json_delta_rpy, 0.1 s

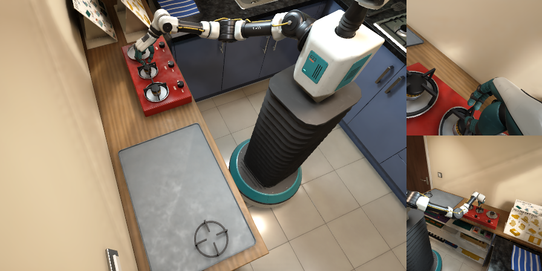R 535 -605 1076, 16 4 -99, 99 -5 16, 19, tips 15 30 124, 24 64 125, 7 64 125, -10 40 64, -22 40 58. Base. Camera 786 341 1975, -26 -41 -87, -84 54 0

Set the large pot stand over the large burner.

{"arm": {"position": {"x": 3.5, "y": 20.8, "z": 0.0}, "rotation": {"roll": -0.6, "pitch": 0.1, "yaw": 3.7}, "ring": {"ring_x": 0.0, "ring_y": -0.1, "ring_z": 1.1}}}
